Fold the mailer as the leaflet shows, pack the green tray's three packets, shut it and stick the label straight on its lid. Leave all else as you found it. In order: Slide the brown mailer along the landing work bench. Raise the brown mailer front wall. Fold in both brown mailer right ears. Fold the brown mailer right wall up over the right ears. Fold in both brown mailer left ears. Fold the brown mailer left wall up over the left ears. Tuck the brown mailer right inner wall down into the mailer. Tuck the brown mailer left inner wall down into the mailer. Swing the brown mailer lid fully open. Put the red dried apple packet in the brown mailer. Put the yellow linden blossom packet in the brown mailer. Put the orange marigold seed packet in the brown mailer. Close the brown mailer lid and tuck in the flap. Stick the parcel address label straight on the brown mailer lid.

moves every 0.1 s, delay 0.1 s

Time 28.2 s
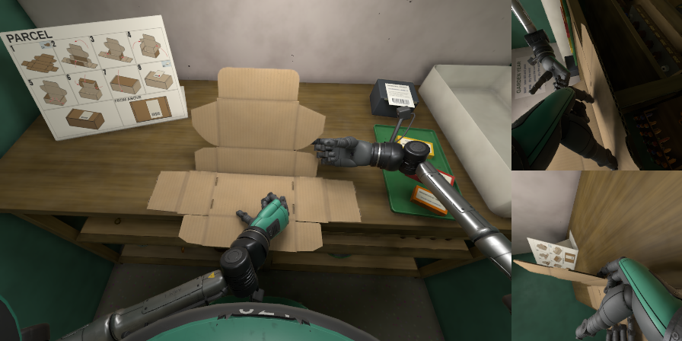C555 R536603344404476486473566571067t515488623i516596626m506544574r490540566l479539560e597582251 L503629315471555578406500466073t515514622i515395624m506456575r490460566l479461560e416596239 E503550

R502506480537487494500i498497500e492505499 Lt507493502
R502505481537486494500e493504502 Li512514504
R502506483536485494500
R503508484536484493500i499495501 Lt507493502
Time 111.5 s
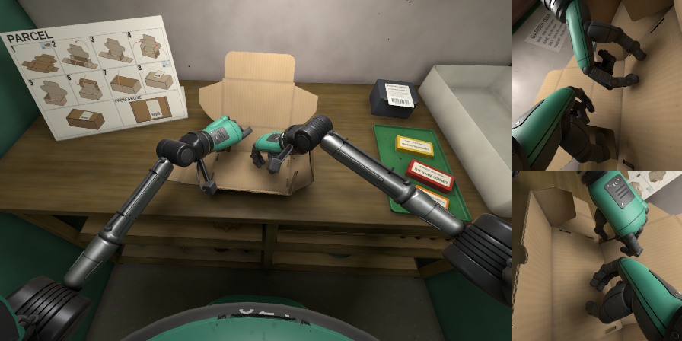C555 R507628346500600500426500567025t515527624i524567625m506566625r490540566l478539559e583580271 L483620364504578562413533463025t517481606i516426608m506456574r490460566l478461560e420595254 E503550

L498501500501501501500
L491498497504507503500e481494499
Rt502502501 L482497495508514506500t501500499e462485502
L474498495510520508500e446473508
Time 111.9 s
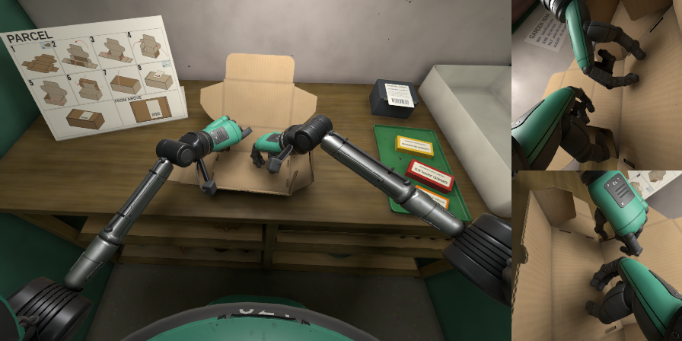C555 R507628346500600500426500567025t515527624i524567625m506566625r490540566l478539559e583580271 L482620364503577563412532465025t517481606i516426608m506456574r490460566l478461560e421595253 E503550

L471501498509521509500
L474503502506517508500
L483503503503512505500t500500501
hold
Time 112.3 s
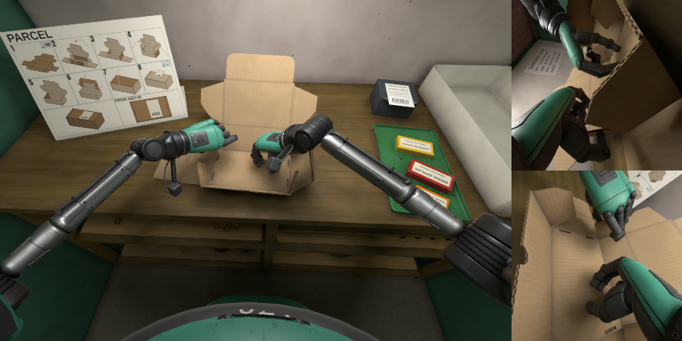C555 R507628347500600500426500567025t515527625i524567625m506566625r490540566l478539559e584579271 L472620362512571570403524493025t518480606i516426608m506456574r490460566l478461560e403584257 E503550

L498501501500502501500t499500501
R501511499 Lt499500500
hold
L499500501499500500500
Rt502502499 L495497499495502502500
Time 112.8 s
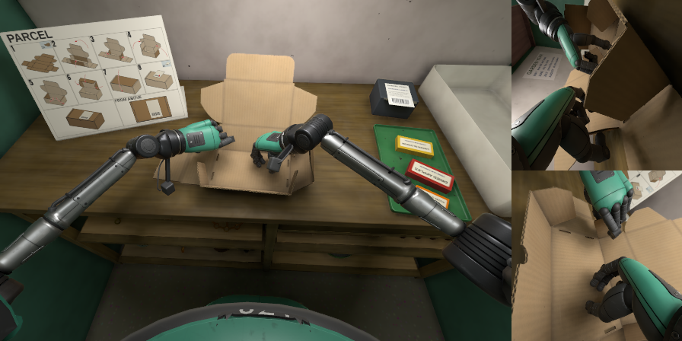C555 R507628347500600500426500567024t515527625i524567625m506566625r490540566l478539559e583579271 L471620363514570570403522496025t517481606i516426608m506456574r490460566l478461560e401582258 E503550

L490493495490506504500
L486487490482508504500
Rt501502500 L483483486476507503500
L469488490473506502500
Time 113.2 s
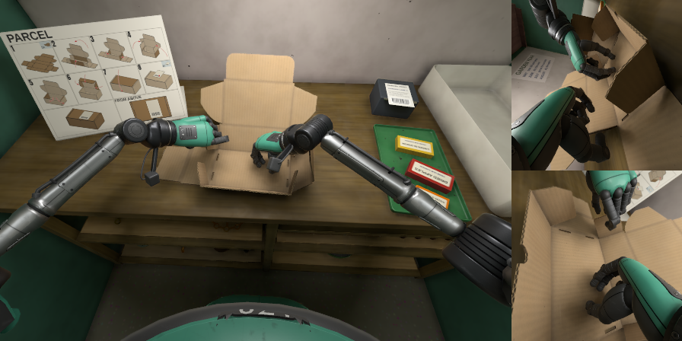C555 R507628347500600500426500567025t515527624i524567625m506566625r490540566l478539559e583579271 L467616359515582555402518501025t517481606i516426608m506456574r490460566l478461560e398578261 E503550

L453498496472506502500
Rt501503500 L444509499474505501500
L443517500476504501500
L447526498480503500500
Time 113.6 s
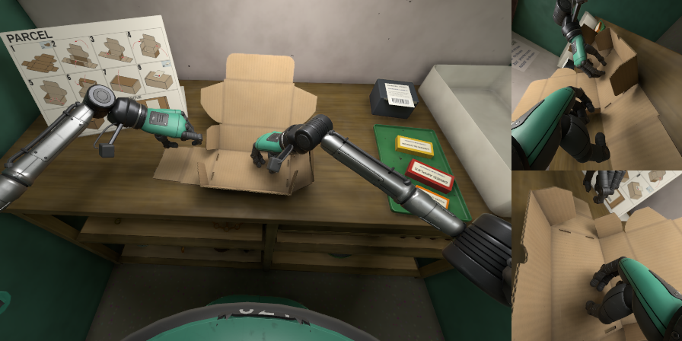C555 R507628347500600500426500567025t515527624i524567625m506566625r490540566l478539559e583580271 L448617355516596521401516502025t517481606i516426608m506456574r490460566l478461560e395571268 E503550

L452532498483502500500
L467533498489501501500
Rt501503501 L483528500494501501500
L495522500
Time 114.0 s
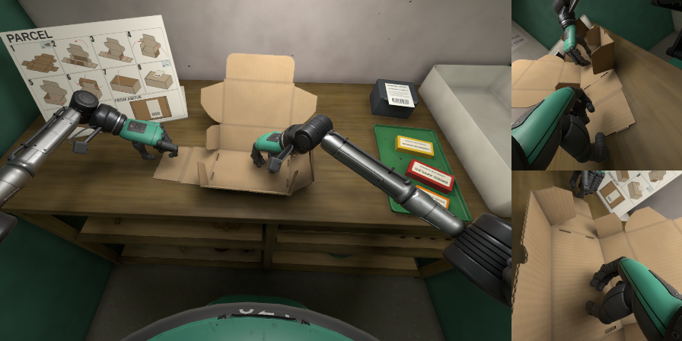C555 R507628346500600500426500567025t515527624i524567625m506566625r490540566l478539559e583579271 L432627353517599502401517501025t517481606i516426608m506456574r490460566l478461560e399569276 E503550

L499515501
L500509501
hold
Rt502503500 Lt500501501
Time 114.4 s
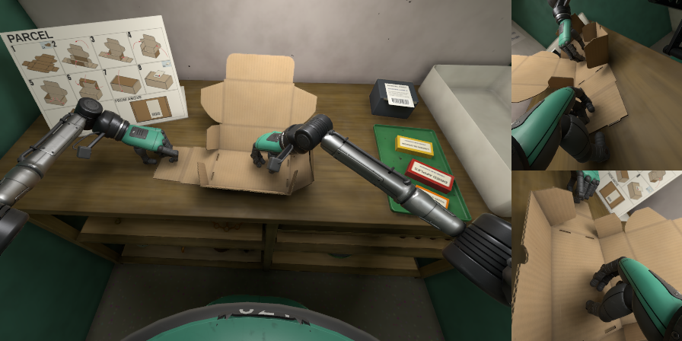C555 R507628347500600500426500567024t515528625i524567625m506566625r490540566l478539559e583580272 L431633353516599500401516502024t517480606i516426608m506456574r490460566l478461560e402570278 E503550

hold
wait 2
R500501502t502502499 L500501502
Lt499502501
R499501502 L500502502500500500500
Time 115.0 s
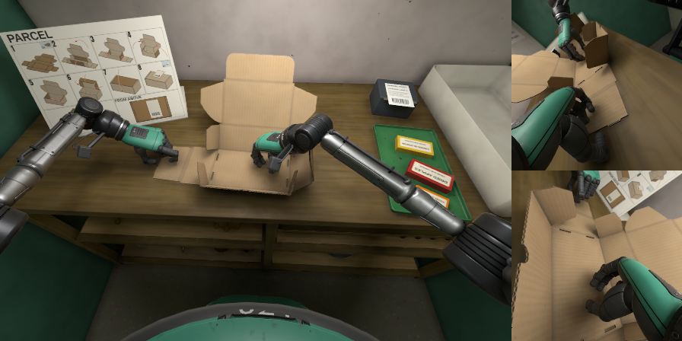C555 R507628346501600499426501567022t516529624i524567625m506566625r490540566l478539559e583579271 L431632353515599500401515502024t517480606i516426608m506456574r490460566l478461560e402570277 E503550

Rt499499500 Lt499502501
Rt499499500 Lt499502501
R500501500t499498500
R500505500t499498500 L500504500
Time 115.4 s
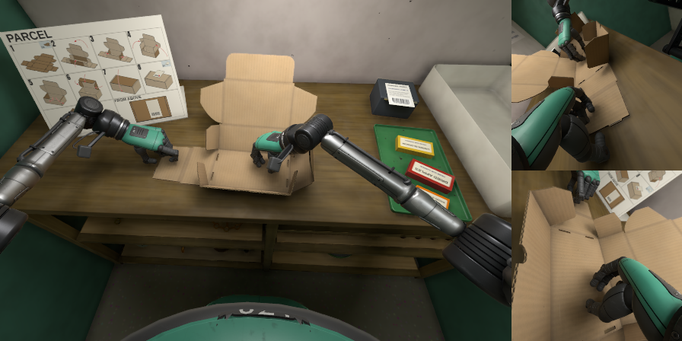C555 R507628346500600500426500567022t516529624i524567625m506566625r490540566l478539559e583579271 L431632353515599500401515502025t516481606i516426608m506456574r490460566l478461560e402570277 E503550

R501509498t499498500 L500506499499499499500
R501510498
Rt499497501
hold
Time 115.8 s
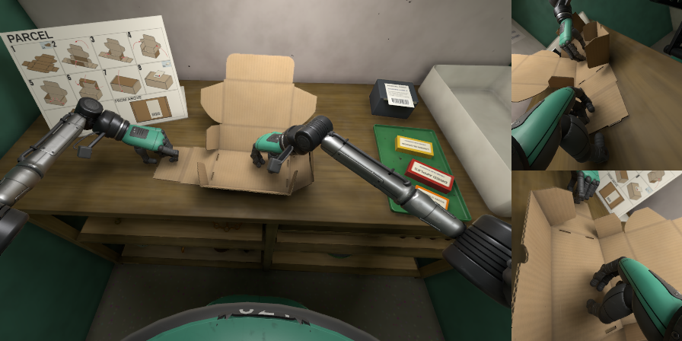C555 R507628347500600501426499567022t515529623i524567625m506566625r490540566l478539559e583580271 L431633353516599500401516501025t515481606i516426608m506456574r490460566l478461560e402570278 E503550

Rt499496502i500499501
hold
Rt500495502 L502506500t502502501
L505505500
L508505499
Rt500494501 L510505499
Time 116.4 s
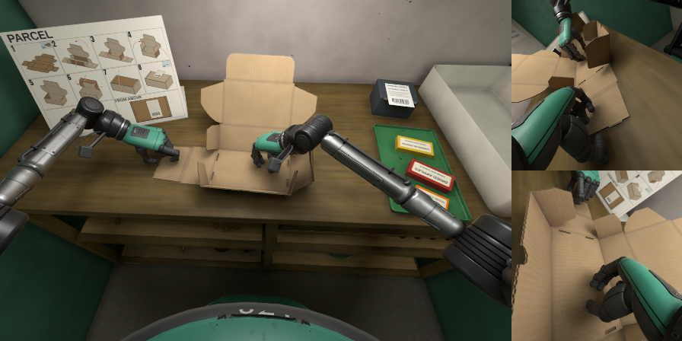C555 R507628347500600500426500567022t515529624i523566626m506566625r490540566l478539559e583580271 L431632353515599500401515501026t515482606i516426608m506456574r490460566l478461560e402570278 E503550

L509505499t502500501
Ri501501499 L508504499
Rt500494501 L505499500500500501500t502499501
L505492500500500504500t503498500
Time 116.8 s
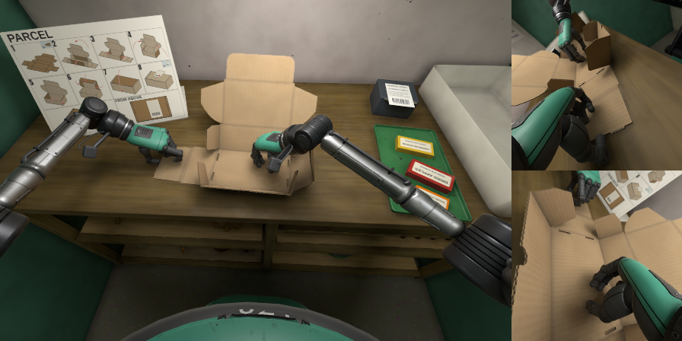C555 R507628347500600500426500567023t515528624i524566625m506566625r490540566l478539559e584580271 L434632353515599500401515501027t516483607i516426608m506456574r490460566l478461560e402571277 E503550

L509482500502500508500
Ri499500500 L515474499505500511500t503497498
L523472497508499513500t502496498
Rt501496501 L531475497510499513500t502495497
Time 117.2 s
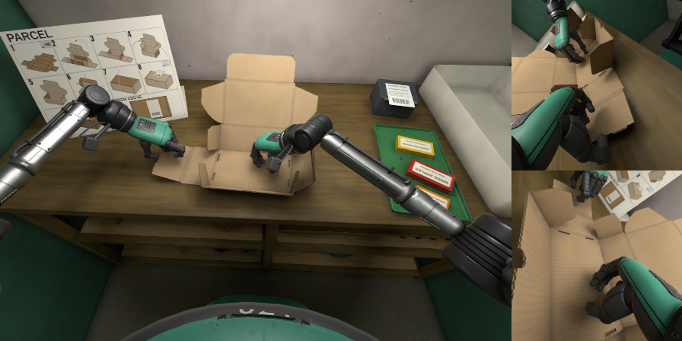C555 R507628347500600500426500567026t514526624i524566625m506566625r490540566l478539559e584580271 L437625352502600505400502501028t519484608i516426608m506456574r490460566l478461560e398569274 E503550

Rt502497501 L539483496511499509500t501495497
Rt503499501 L543492495511499504500t500494497
Rt505502501 L539503495
Rt506503500 L531513496502500499500t500496499
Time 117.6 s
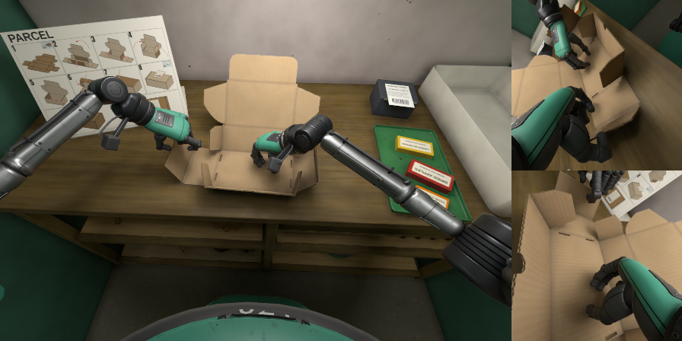C555 R507628347501600500426500567029t511523625i523566625m506566625r490540566l478539559e583580272 L449616352490597520401490499024t519480605i516426608m506456574r490460566l478461560e395568272 E503550

Rt507503500 L518516499
Lt501503502
Rt507502500 Lt501506503
Rt506503500 Lt500509504
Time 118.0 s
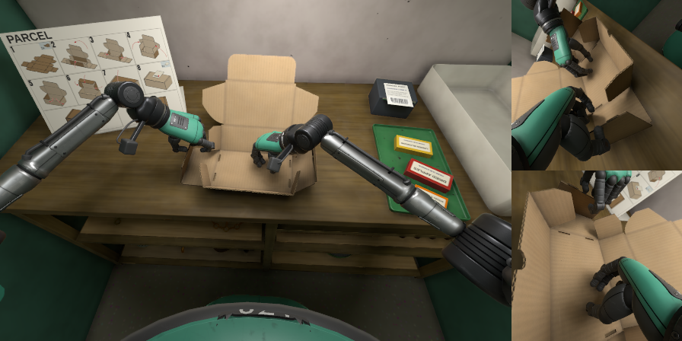C555 R507628347501600500426500567026t513525625i523566625m506566625r490540566l478539559e583580272 L456616351490597521401490499016t519472602i516426608m506456574r490460566l478461560e396570272 E503550

Rt507503500 L497513501t499504505i500503500
Rt507504500 L505515499t498501504i500505500
L512518498i501505500
Rt508505500 L514517498t499504504i501505500
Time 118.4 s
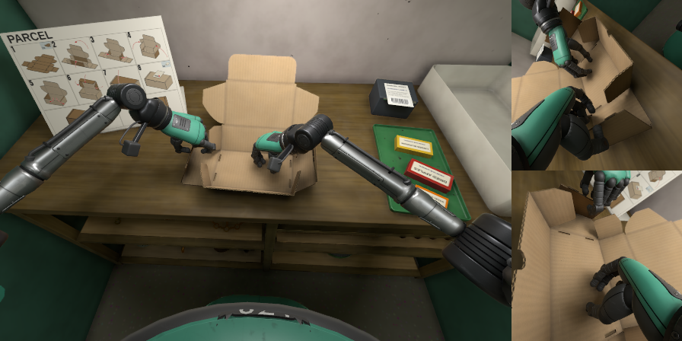C555 R507628347501600500426500567026t513525624i523566625m506566625r490540566l478539559e583580272 L457617351490597521401490499013t519470602i517428608m506456574r490460566l478461560e396570272 E503550

L512507499t499504501i501505500
Rt508508500 L505503499i500505500
Rt508509499 L500502500i500505500
Rt508509499 L497501501i500505500
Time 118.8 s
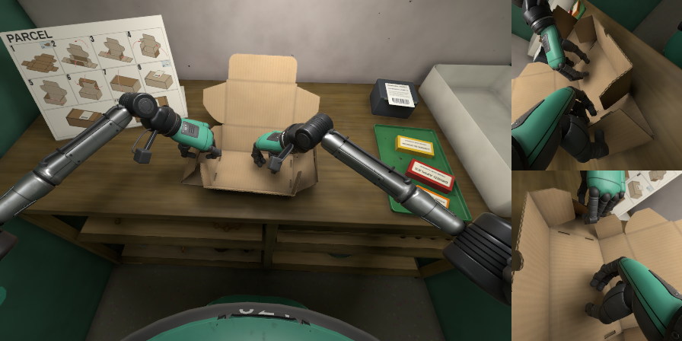C555 R507628347501600500426501567028t514524625i523566625m506566625r490540566l478539559e583579271 L461622349490597520400490499016t517476606i518435608m506456574r490460566l478461560e399572272 E503550

Rt508509499 L495501501i500505500
Rt508510499 L491498502i500505500
L486496502i500505500
Rt508511498 L482495503i501505500
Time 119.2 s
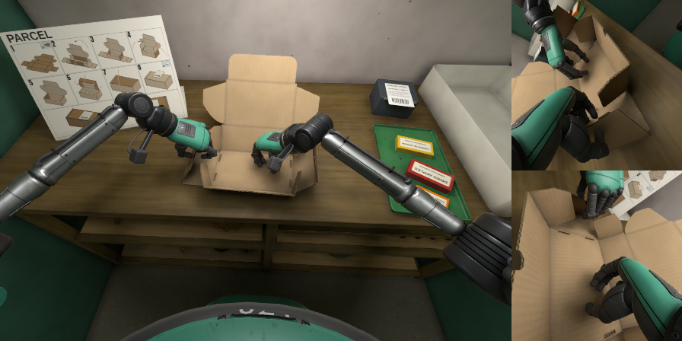C555 R507628347501600500426501567027t514525625i523566625m506566625r490540566l478539559e583579272 L459621349491597521400491499013t517476606i518441608m506456574r490460566l478461560e398572271 E503550

R498511498 L480496503i501505500
Rt509511497 L480497503i501505500
Rt509512497 L483499503t500499500i500501499
L490500503t500495498i500503497m500500498r500500499l500500499
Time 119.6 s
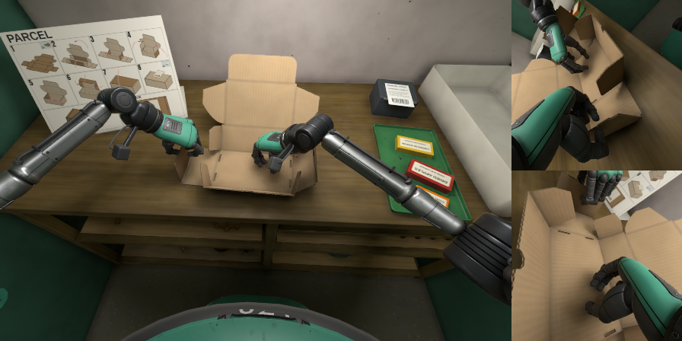C555 R507628347501600500426501567023t517529624i523566625m506566625r490540566l478539559e583579271 L451619350491597521400491499010t517477606i519447608m506456574r490460566l478461560e394570269 E503550

Rt504506499 L496501502t501491497i501506495m500500497r500500497l501500497
Rt501502500i501502501 Lt501487496i502510494m500500497
Rt499499501i501503502 Li501507496m500500497r500500497l501499497
Rt497498501m501502502 Lt501491498i501507498m500500497r500500497l501499497
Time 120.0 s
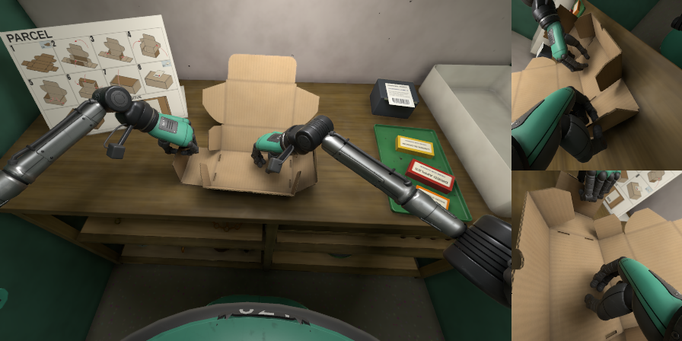C555 R507628347500600501426499567014t522535623i523564624m506565624r490540566l478539559e584580271 L449619350491597521400491499000t517467604i520452604m506456571r490460563l479461557e394569269 E503550

Rt496496502i501504502m501502502 Lt501492497i501509496m500500497
Rt494494502i502505502 Lt501492496i501510495m500500497r500500497l500500498
Rt494493501m500503501 Lt501491495i502512492m500500497l500500498
Rt494492501i502505501 L500497501m500500497r500499497l500500498
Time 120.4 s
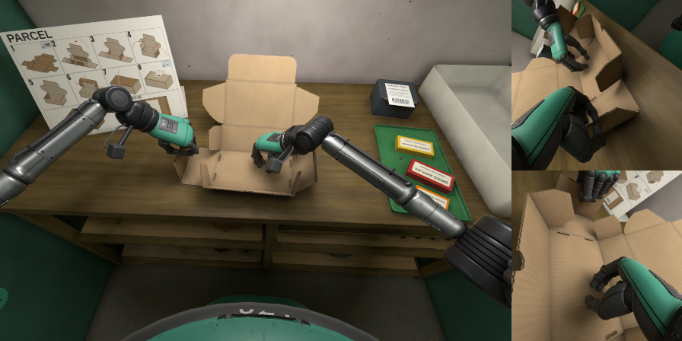C555 R507628347499600501426499567016t520534624i524565626m507565625r490540566l478539559e584580271 L450619350491597521400491499000t518465606i520451607m506456567r490460560l479460554e394569269 E503550

Rt494492501 L500489501499501501500
Rt494492501 L503480500498501503500m500500497r500499498l500499498
Rt495492501i500504501 L510472499497501504500e501489513
Rt495492501 L520470498498501505500
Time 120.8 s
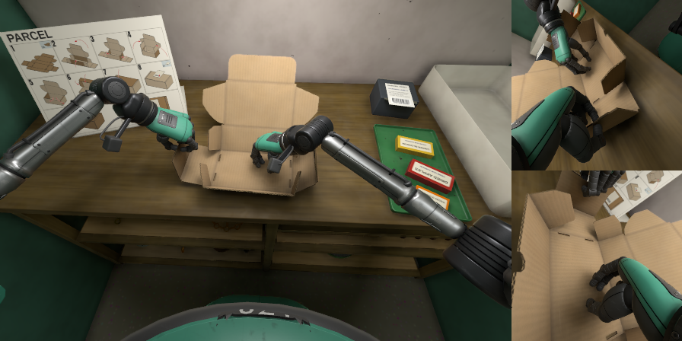C555 R507628346499600501426499567022t515530624i525567626m506567626r490540566l478539559e584580271 L451613350489598519401489500000t517466607i520451607m506456564r490459557l479460552e394568270 E503550

L528474498499500506500m500499499r499499499l500499499
Rt496492501 L535479497500499507500
Ri500503500 L538483497500499507500
Rt498493501 L539488497500499505500i503512491r500499499
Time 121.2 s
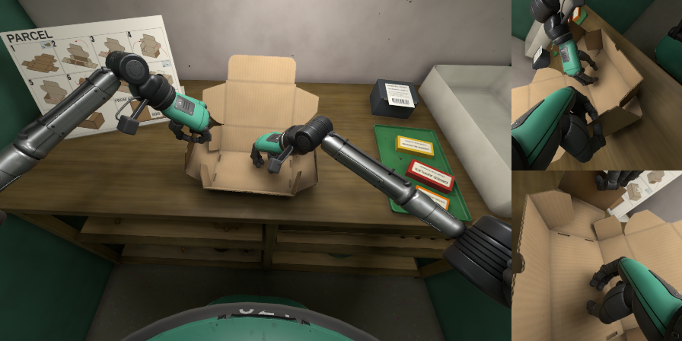C555 R506628346499600501426499567024t514528624i524567626m506567626r490540566l478539559e584580271 L460604348482597518402482501000t517465607i520452607m506455563r490458556l478459551e398566277 E503550

L540493497500499504500
L540499496500499503500
L541504496
Rt500496502i500501500 L537508497
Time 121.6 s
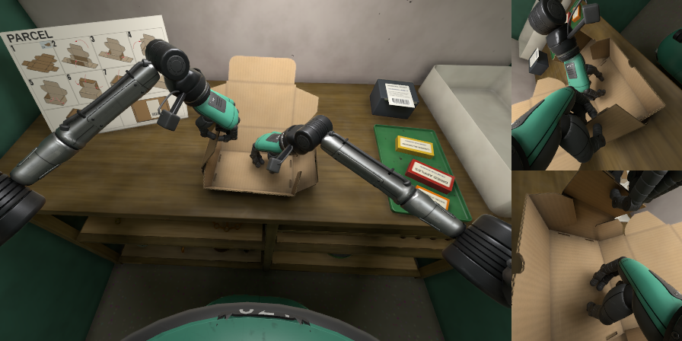C555 R507628346500600500426500567027t513526624i524568625m506567625r490540566l478539559e584580271 L478601346475595518403475499000t517465607i519451608m507455562r490457556l478458550e407567285 E503550

Rt501497502m500500501 L530509498
Ri499500500m500499500 L520508499
Rt502497501i500498500 L511504500
L500500501i504514487
